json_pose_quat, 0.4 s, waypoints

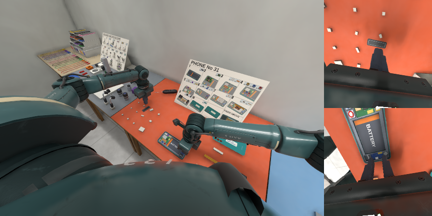R 344 40 36, -1 1 -100, 99 -16 -1, 21. L 503 376 64, 0 0 -100, 96 -29 0, 0. Base. Head 28 47. Camera 99 38 559, 60 32 -73, 47 -88 0
{"right": {"position": [0.344, 0.040, 0.036], "rotation": [0.004, -0.762, -0.647, 0.000], "gripper": 0.021}, "left": {"position": [0.503, 0.376, 0.064], "rotation": [0.002, -0.802, -0.598, 0.001], "gripper": 0.000}, "base": [0.000, 0.000, 0.000], "head": [0.494, 0.820]}

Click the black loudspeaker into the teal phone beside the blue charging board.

{"right": {"position": [0.453, -0.079, 0.051], "rotation": [0.038, -0.843, -0.534, -0.058], "gripper": 0.025}}
